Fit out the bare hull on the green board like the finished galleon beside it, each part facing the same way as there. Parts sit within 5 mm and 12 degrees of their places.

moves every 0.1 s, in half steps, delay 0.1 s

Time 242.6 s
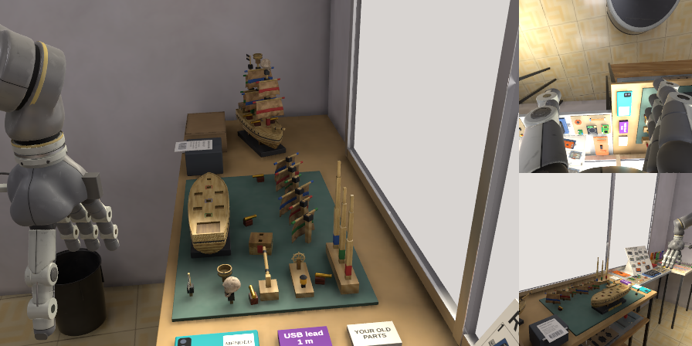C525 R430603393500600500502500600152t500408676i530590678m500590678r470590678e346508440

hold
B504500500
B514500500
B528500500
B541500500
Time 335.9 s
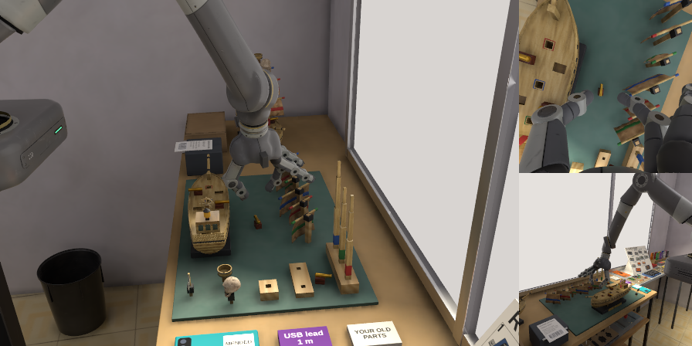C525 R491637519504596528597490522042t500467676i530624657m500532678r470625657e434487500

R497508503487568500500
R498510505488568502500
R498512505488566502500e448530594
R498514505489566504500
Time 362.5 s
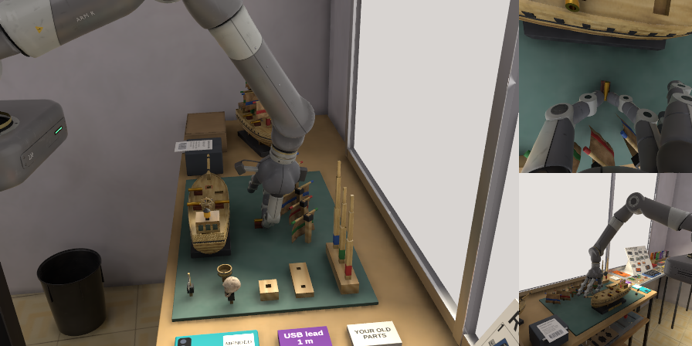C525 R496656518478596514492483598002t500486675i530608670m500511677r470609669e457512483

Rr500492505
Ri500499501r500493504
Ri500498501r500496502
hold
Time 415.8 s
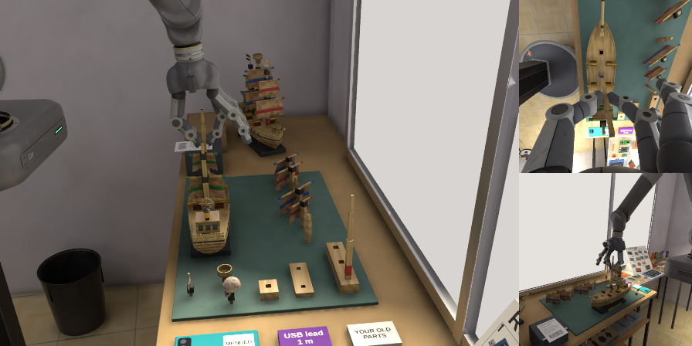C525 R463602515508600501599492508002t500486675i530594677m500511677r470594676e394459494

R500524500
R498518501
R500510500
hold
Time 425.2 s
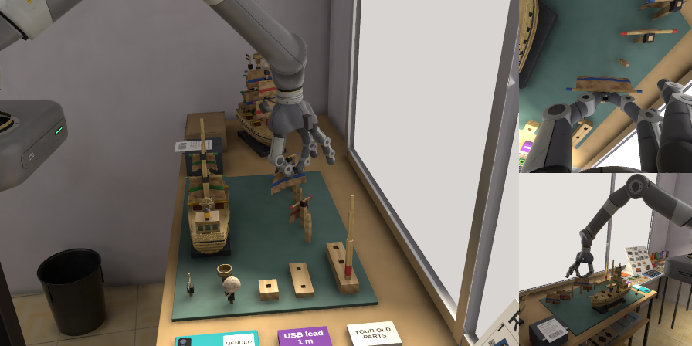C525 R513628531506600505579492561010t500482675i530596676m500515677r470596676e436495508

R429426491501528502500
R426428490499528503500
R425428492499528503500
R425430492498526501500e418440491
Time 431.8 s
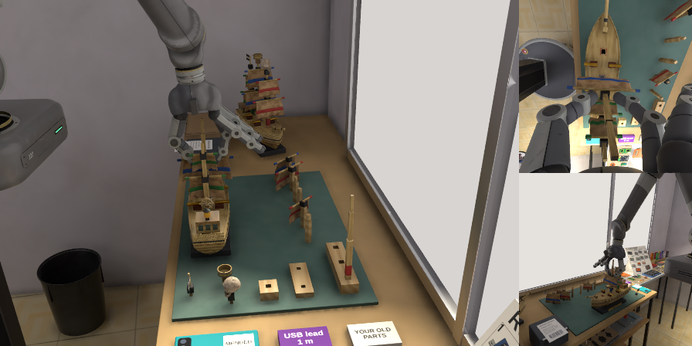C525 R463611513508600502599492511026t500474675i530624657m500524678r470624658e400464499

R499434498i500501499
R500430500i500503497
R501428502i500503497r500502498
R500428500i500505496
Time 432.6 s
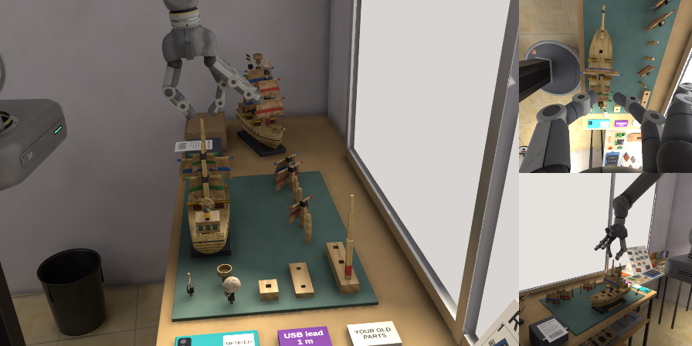C525 R463583514508600502599491511026t500474675i530620661m500524678r470623659e385454483

R531508553498498501500
R541524568498492501500
R546534577500486500500i500503497
R548542581502484499500e546544575
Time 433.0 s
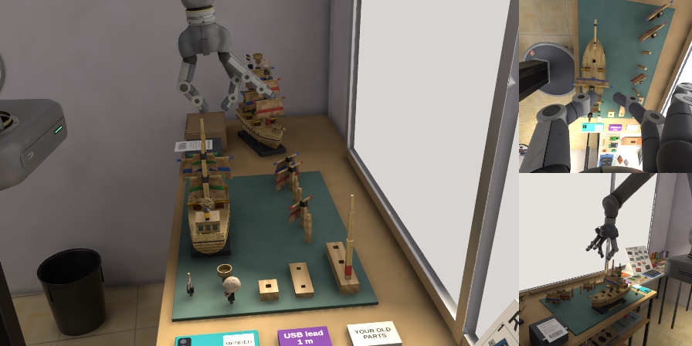C525 R470586526508600501599492515026t500474675i530619662m500524678r470623659e390458492

R547546579502482499500i500503497e546548571
R545548580502480499500i500506495e547552562
R546550577502480499500
R547552574501480497500i500507493
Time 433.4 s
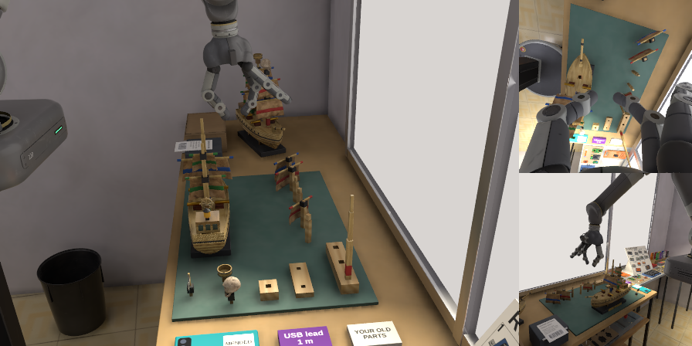C525 R480596544506600502596493528026t500474675i530620661m500524678r470623659e400469508

R549552572501480497500i500503497
R551554571502478499500i500502498
R554556568502478499500i500504496
R554558564501478497500
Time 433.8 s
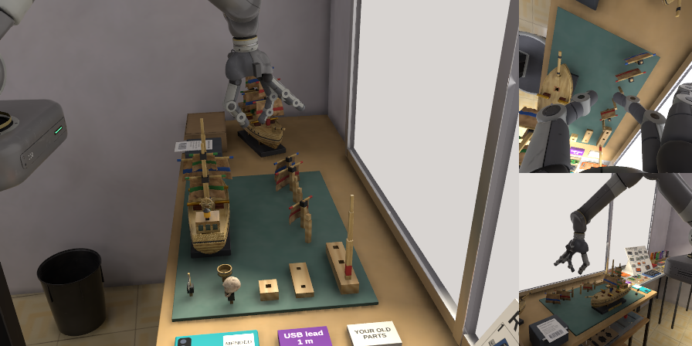C525 R491608560506600503590494543026t500474675i530622660m500524678r470623659e412483519

R555560561501478497500i500504496
R557562559501478497500i500503497
R559564553504476499500
R558564545504476499500
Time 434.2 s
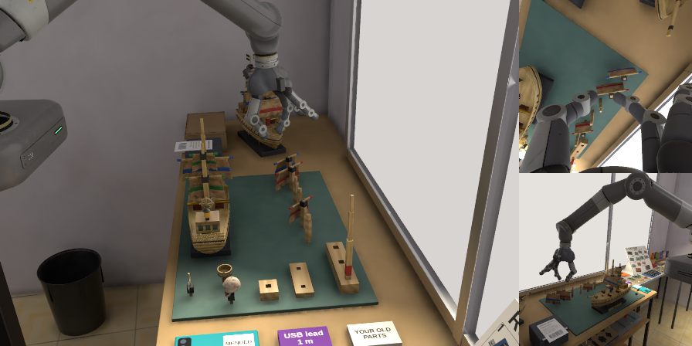C525 R503622574505600503581494558026t500474675i530622660m500524678r470623659e424501526

R553562536501478497500i500503497
R538550523501482497500
R521536512501488497500
R511516502503494497500
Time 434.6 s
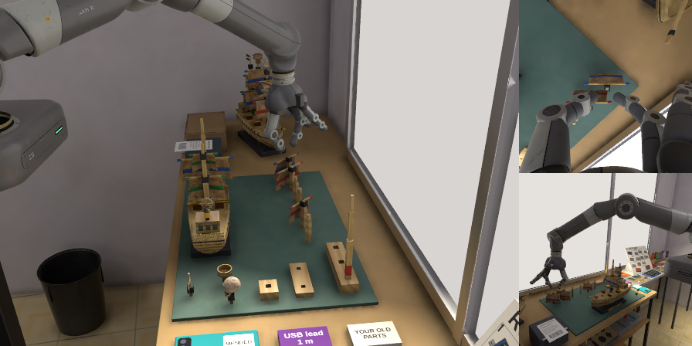C525 R512634581504600504572494569026t500474675i530621661m500524678r470623659e434521528

Ri500503497
R500498500
R500500500500500500500
R500500500i500503497
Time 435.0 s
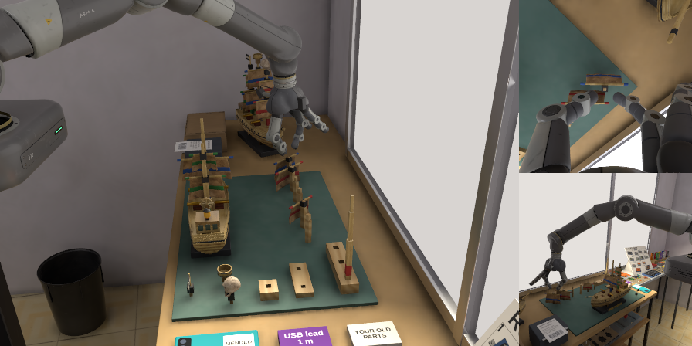C525 R513635581505600505570492571026t500474675i530620661m500524678r470623659e435523528

hold
Ri500503497
Ri500506495
hold
Ri500507493
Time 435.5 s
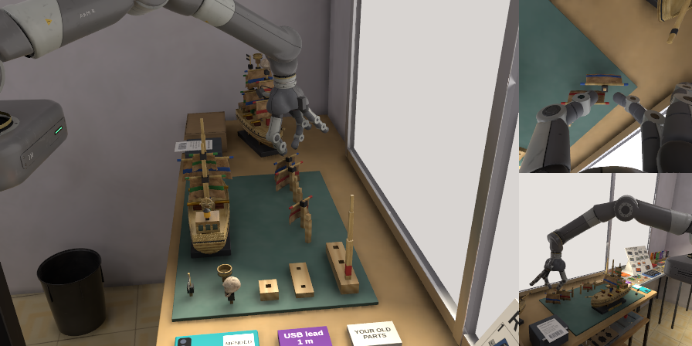C525 R513635581505600505570493571026t500474675i530620661m500524678r470623659e435523528

R500502500i500503497
R502512499i500502498
R501522497i500504496
R501530497
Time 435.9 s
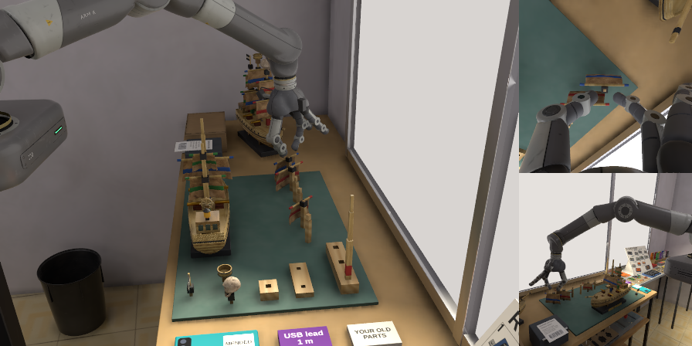C525 R513638581505600505570493571026t500474675i530622660m500524678r470623659e436525528

R502534499i500504496
R502530499i500503497
R502520499
hold
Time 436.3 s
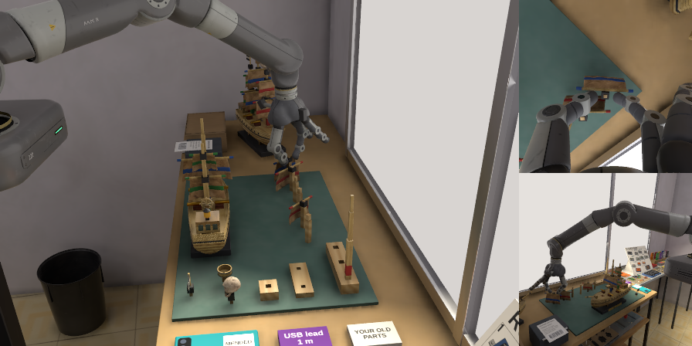C525 R514644581505600505570493571026t500474675i530622660m500524678r470623659e437529528

Ri500503497
hold
R498500501500498500500t500503500m500496500r500502498
Rt500504500
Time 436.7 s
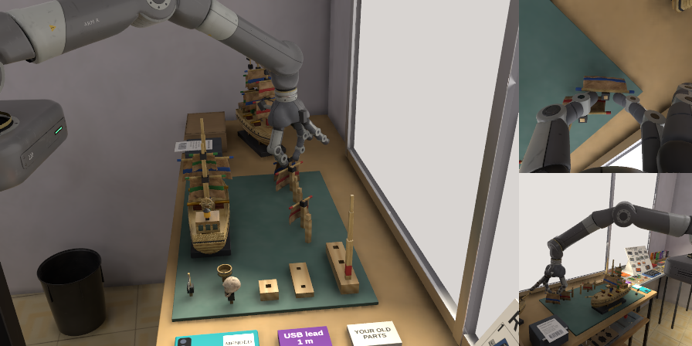C525 R514644581505600505570493571026t500474675i530621660m500524678r470623659e437530528

Rm500495500
Rt500504500m500495500
Rt500504500m500495500
Rt500504500m500495500
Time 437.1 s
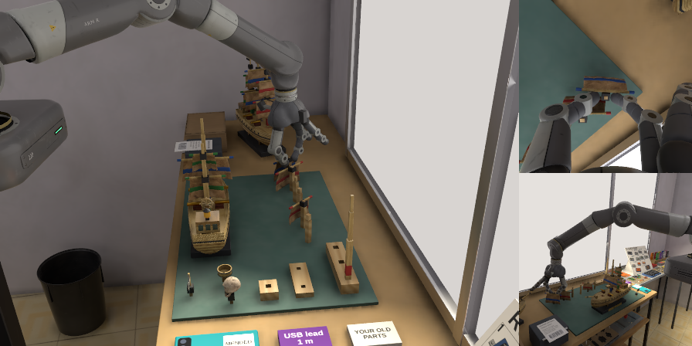C525 R513644581505600505570493571017t500478675i530621661m500518678r470622660e437530528

Rt500504500m500495500
Rt500504500m500495500
Rt500504500m500500499
Rt500503499m500493497r500502498
Rt500510496i500500499m500482492r500499501
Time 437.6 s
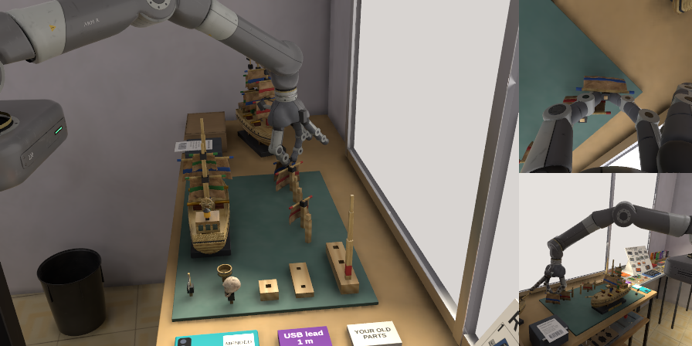C525 R513644581505600505570493571011t500482676i530621661m500516678r470622660e437530528

Rt500516493i500496503m500472487r500495504
Rt500512494i500493505m500478490r500492506
Rt500509496i500494504m500483493r500491507
Rt500511495i500497502m500481491r500492506
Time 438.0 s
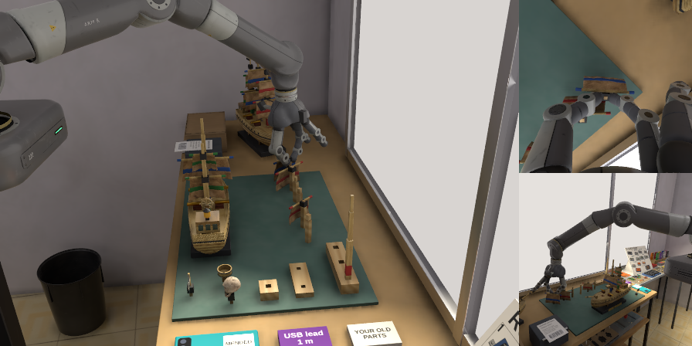C525 R513644581505600505570493571008t500483675i530609670m500514678r470614666e437530528

Rt500509496i500499500m500483493r500492505
Rt500511495m500481491r500496503
R500496500t500514494m500476489r500497502
R499484498t500516493m500474487r500496502
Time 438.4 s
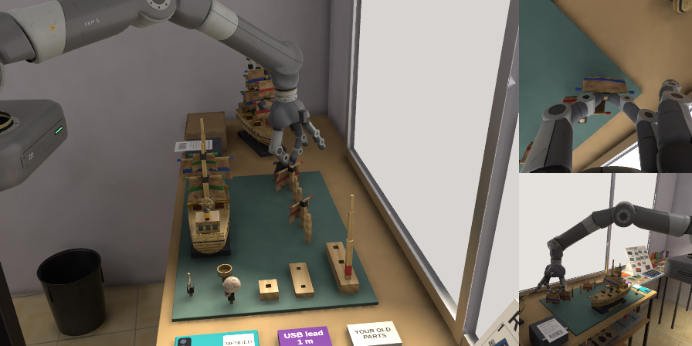C525 R514644581505600505570493571008t500483675i530603673m500514678r470608670e437530528

R497468499t500517492m500473486r500499501
R495454498500504500500t500512495i500505497m500480491r500498501
R488448496500508500500t500506497m500488495r500497502
R470438487500512500500t500506498r500498501e468430505
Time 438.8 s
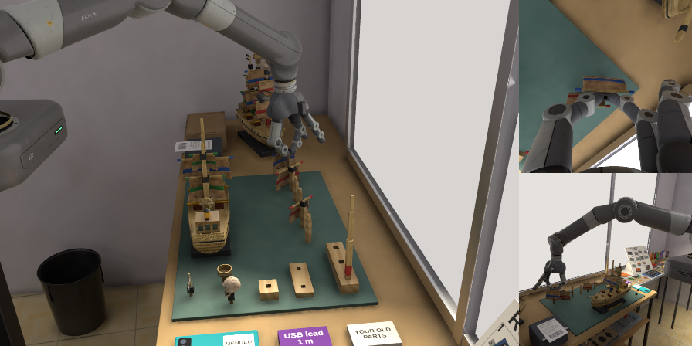C525 R513637580505600505571492570008t500483675i530603673m500514678r470605672e436525528

R452432477501516502500r500499501e452408502
R439426464499518503500t500509497m500487495
R435428455499518503500t500511496m500484493
R435432449499518503500t500513495i500502499m500481492r500503498
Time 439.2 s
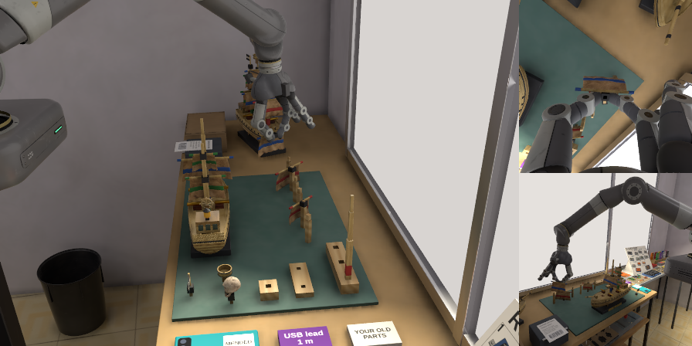C525 R500620573505600505580492559008t500482675i530606672m500513678r470604673e424500526

R437434442499518503500t500514494m500479490
R439434436499518503500t500516493m500476488
R441436434499518503500t500517492m500473486
R444440433499518503500
